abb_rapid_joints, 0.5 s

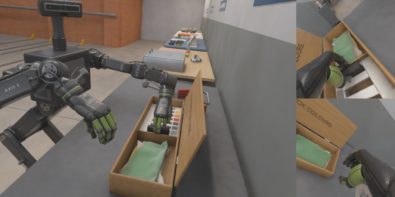R joints 75 79 -49 112 72 -75 32, 484 -386 1009, 16 0 -99, 99 0 16, 37, tips 15 21 124, 21 73 126, 4 73 125, -13 73 121, -28 75 110. L joints 83 9 -74 57 98 -68 -40, 574 -55 874, 2 1 -100, -13 99 1, 24, tips 16 -26 124, 24 -66 126, 7 -65 125, -10 -42 57, -22 -41 51. Torso joints 311. Base. Camera 759 -832 1357, -27 88 -39, 94 33 7
T_ROB_R: MoveAbsJ [74.7,79.2,-49.4,112.2,72.5,-74.9,31.6], vmax, fine, tool0;
T_ROB_R: g_MoveTo 37.1;
T_ROB_R: Set_thumb [14.7,20.8,124.5];
T_ROB_R: Set_index [20.9,73.0,125.6];
T_ROB_R: Set_middle [4.4,72.7,125.2];
T_ROB_R: Set_ring [-12.5,73.3,121.5];
T_ROB_R: Set_little [-27.8,75.3,109.5];
T_ROB_L: MoveAbsJ [82.9,8.5,-74.4,56.5,98.0,-68.2,-39.8], vmax, fine, tool0;
T_ROB_L: g_MoveTo 24.1;
T_ROB_L: Set_thumb [15.8,-26.0,124.5];
T_ROB_L: Set_index [23.5,-65.7,125.9];
T_ROB_L: Set_middle [7.1,-64.7,125.3];
T_ROB_L: Set_ring [-9.7,-42.4,56.5];
T_ROB_L: Set_little [-21.9,-40.6,51.5];
Set_torso [311.3];
Set_base [0.0,0.0,0.0];

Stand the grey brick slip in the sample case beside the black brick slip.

T_ROB_R: g_MoveTo 36.9;
T_ROB_R: Set_thumb [14.9,20.9,124.5];
T_ROB_R: Set_index [20.8,73.1,125.6];
T_ROB_R: Set_middle [4.4,72.7,125.1];
T_ROB_R: Set_little [-27.0,74.8,109.5];
T_ROB_L: MoveAbsJ [83.8,8.8,-73.9,56.9,98.2,-69.2,-39.3], vmax, fine, tool0;
T_ROB_L: g_MoveTo 26.2;
T_ROB_L: Set_thumb [14.8,-26.6,124.5];
T_ROB_L: Set_index [23.5,-68.5,125.0];
T_ROB_L: Set_middle [6.1,-68.4,125.3];
T_ROB_L: Set_ring [-9.7,-40.0,66.2];
T_ROB_L: Set_little [-20.6,-38.6,58.0];
Set_base [0.1,-0.1,0.0];
